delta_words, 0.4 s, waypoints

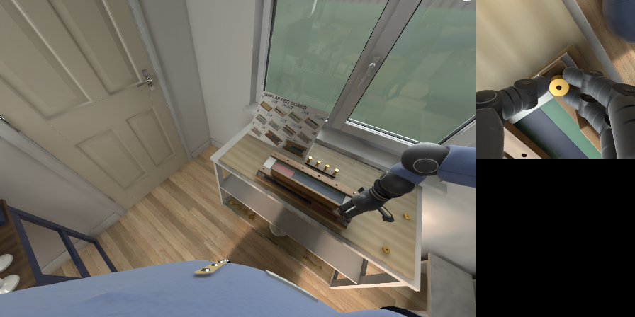R 484 685 263, -1 100 0, -98 -1 -21, 16, tips 0 -19 176, 15 18 178, -15 20 179. Base. Camera 1515, 0 76 65, 100 1 0

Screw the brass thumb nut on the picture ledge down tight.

R left 1 up 1 away 3 ccw 38 tipright 1 open 9t500495500i500504500m500505499 B500500500
